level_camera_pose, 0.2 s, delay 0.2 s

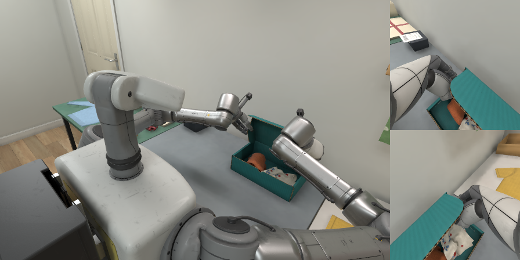R 429 523 727, -2 72 70, 93 27 -25, 11, tips 18 45 134, 25 78 137, 6 66 136, -11 60 131. L 260 525 900, 70 72 -4, 23 -28 -93, 10, tips 17 -41 133, 23 -70 137, 6 -64 137, -11 -55 132. Base. Camera 724, 0 51 86, 100 -1 0
R607631432498572570593527475011t500500500i500500500m500500500r500500500 L565631475570572496523472407010t500500500i500500500m500500500r500500500 B500500500

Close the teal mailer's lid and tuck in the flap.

R602638429499564577596522483000t501517493i499478495m500493497 L562638470577564497515478404000t501485494i499519494m500512494r500499500
